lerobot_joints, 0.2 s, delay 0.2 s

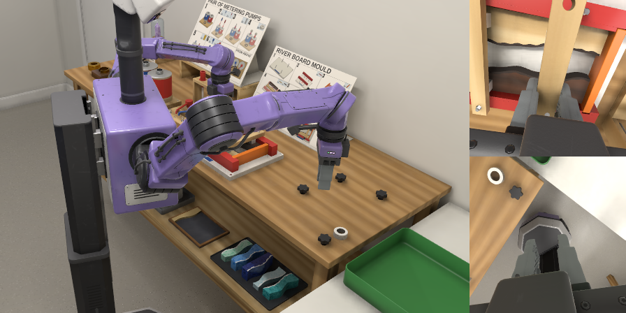R joints 169 42 16 105 -16 -95 73, 455 -330 263, 0 0 -100, -39 -92 0, 26. L joints 146 83 39 124 -47 -109 -86, 403 347 133, 1 -1 -100, -36 93 -1, 25. Torso joints 747. Base. Camera -120 -1261 958, 29 81 -51, 95 -32 4
{"right_j1.pos": 169.2, "right_j2.pos": 42.1, "right_j3.pos": 15.6, "right_j4.pos": 104.8, "right_j5.pos": -15.6, "right_j6.pos": -94.8, "right_j7.pos": 73.4, "right_grip.pos": 28, "left_j1.pos": 145.7, "left_j2.pos": 82.7, "left_j3.pos": 39.1, "left_j4.pos": 123.7, "left_j5.pos": -47.4, "left_j6.pos": -109.2, "left_j7.pos": -85.9, "left_grip.pos": 27, "t1.pos": 746.7, "forward.pos": 0.0, "left.pos": 0.0, "turn_left.pos": 0.0}

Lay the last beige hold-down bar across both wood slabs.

{"right_j1.pos": 169.3, "right_j2.pos": 42.1, "right_j3.pos": 15.6, "right_j4.pos": 104.9, "right_j5.pos": -15.7, "right_j6.pos": -94.8, "right_j7.pos": 73.5, "right_grip.pos": 28, "left_j1.pos": 147.0, "left_j2.pos": 90.0, "left_j3.pos": 37.6, "left_j4.pos": 124.2, "left_j5.pos": -49.5, "left_j6.pos": -115.0, "left_j7.pos": -86.9, "left_grip.pos": 0, "t1.pos": 746.8, "forward.pos": 0.0, "left.pos": 0.0, "turn_left.pos": 0.0}
